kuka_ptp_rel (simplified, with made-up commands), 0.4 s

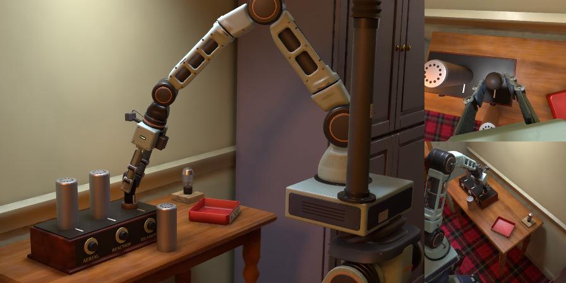R joints -24 31 4 105 -11 23 14, 553 258 164, 34 13 -93, 37 -93 1, 52. Torso joints 345. Base. Camera -781 1515 666, 62 -75 -21, -77 -64 1

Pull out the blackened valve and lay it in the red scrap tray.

PTP_REL {A1 0.13, A2 1.31, A3 0.07, A4 -1.82, A5 0.08, A6 0.54, A7 -0.25}
